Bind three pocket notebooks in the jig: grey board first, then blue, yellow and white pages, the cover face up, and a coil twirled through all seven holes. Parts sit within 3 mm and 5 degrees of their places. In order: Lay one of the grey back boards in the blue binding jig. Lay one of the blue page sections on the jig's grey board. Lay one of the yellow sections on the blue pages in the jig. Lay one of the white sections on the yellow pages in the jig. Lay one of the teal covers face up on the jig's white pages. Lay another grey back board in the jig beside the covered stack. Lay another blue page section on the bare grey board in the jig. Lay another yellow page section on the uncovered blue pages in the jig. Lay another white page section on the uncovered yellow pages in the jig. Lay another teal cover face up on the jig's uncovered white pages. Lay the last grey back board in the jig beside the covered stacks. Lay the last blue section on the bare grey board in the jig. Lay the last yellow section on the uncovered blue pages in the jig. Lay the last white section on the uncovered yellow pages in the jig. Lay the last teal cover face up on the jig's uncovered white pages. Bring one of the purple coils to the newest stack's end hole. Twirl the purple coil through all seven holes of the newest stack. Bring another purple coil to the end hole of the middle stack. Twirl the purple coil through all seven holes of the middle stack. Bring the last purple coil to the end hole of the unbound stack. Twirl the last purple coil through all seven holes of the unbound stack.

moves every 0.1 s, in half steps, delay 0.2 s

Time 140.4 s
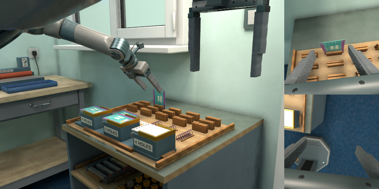C513 R543521380500600500569500428128e561451297 L512561530551571548569500428085e398482492

hold
hold
hold
L500498498
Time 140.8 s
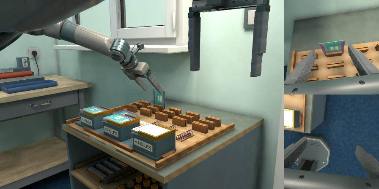C513 R543521380500600500569500428128e561451297 L512561530551571548569500427085e398482492

hold
L499498496
hold
hold
L500498498
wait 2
L505506503
L511514509502500500500
L518524516
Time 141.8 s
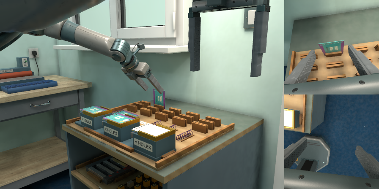C513 R543521380500600500569500428128e561451297 L513561530551571548569500427085e399483492

L523530519502500498500
L523530517502500498500
L518526514
L511514509502500498500
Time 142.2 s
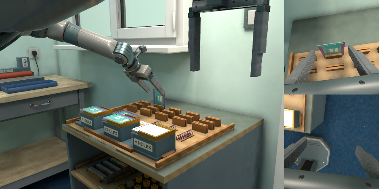C513 R543521380500600500569500428128e561451297 L516565533552570549569500427085e403486491

hold
hold
hold
L498498498500500500486
